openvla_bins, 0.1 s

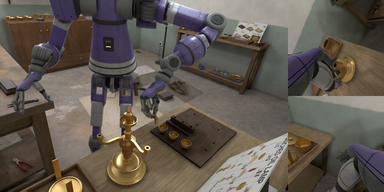R -441 40 771, 27 94 22, -63 34 -70, 96, tips 15 -12 123, 21 106 124, 4 106 125, -13 107 122. L 32 76 772, 12 98 14, 90 -17 41, 5, tips 16 -35 124, 24 -56 125, 6 -55 125, -10 -43 56. Base. Camera 1365, 7 -87 -49

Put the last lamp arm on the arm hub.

128 128 128 128 128 128 255 128 128 128 128 128 128 128 128 128 128 128 128 123 129 123 126 140 136 0 128 128 128 128 128 128 128 128 128 128 128 128 128 128 128
